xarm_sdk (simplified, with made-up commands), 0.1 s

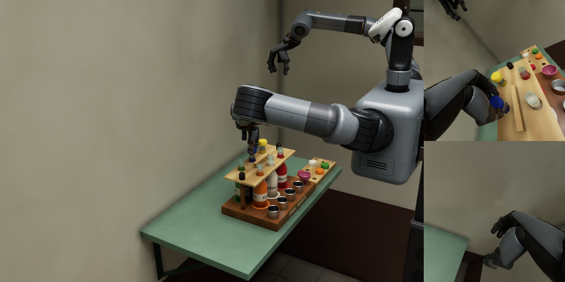R 629 -344 405, 0 0 -100, 97 -23 0, 50, tips 16 13 124, 27 80 125, 6 80 124, -13 40 66. L 537 24 211, 1 -1 -100, -40 91 -1, 28, tips 16 -23 124, 25 -67 124, 6 -68 124, -14 -42 56. Base. Camera -300 1356 960, 56 -72 -41, -81 -59 -5
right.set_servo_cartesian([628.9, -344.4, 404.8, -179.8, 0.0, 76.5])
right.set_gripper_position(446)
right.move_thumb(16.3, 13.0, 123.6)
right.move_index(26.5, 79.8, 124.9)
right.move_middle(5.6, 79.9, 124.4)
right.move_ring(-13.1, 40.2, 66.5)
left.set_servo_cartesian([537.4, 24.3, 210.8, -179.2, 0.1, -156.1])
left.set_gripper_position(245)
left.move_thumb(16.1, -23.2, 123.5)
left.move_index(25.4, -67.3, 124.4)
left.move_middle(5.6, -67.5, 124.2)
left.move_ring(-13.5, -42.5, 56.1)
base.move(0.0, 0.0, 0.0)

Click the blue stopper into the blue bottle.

right.set_servo_cartesian([629.1, -344.5, 404.6, -179.8, 0.0, 76.5])
right.set_gripper_position(445)
right.move_thumb(16.4, 12.9, 123.6)
right.move_index(27.0, 79.9, 124.9)
right.move_middle(5.6, 79.4, 124.4)
right.move_ring(-13.1, 40.2, 66.6)
left.set_servo_cartesian([537.4, 24.7, 210.4, -179.5, 0.0, -156.2])
left.set_gripper_position(236)
left.move_thumb(16.1, -24.0, 123.2)
left.move_index(25.3, -67.5, 124.4)
left.move_middle(5.6, -67.9, 124.0)
left.move_ring(-13.4, -42.2, 56.8)
